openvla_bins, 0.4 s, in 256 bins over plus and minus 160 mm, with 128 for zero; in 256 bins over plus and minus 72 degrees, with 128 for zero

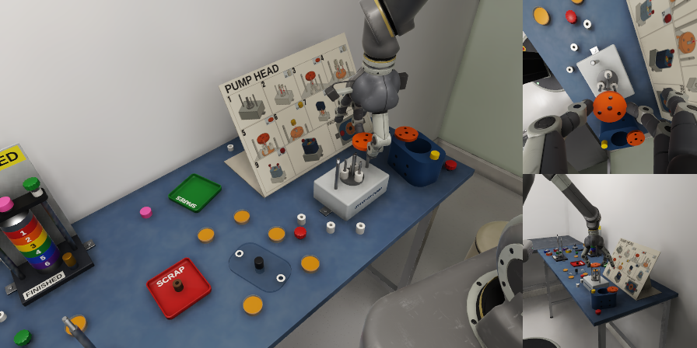R 235 -81 848, 7 71 71, -18 -69 70, 53, tips 0 -40 176, 30 95 176, 0 37 178, -30 101 174. Base. Camera 703, -7 -73 -68

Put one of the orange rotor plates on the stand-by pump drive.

116 145 137 128 129 129 64 128 128 128 128 128 128 128 128 128 128 125 129 128 128 128
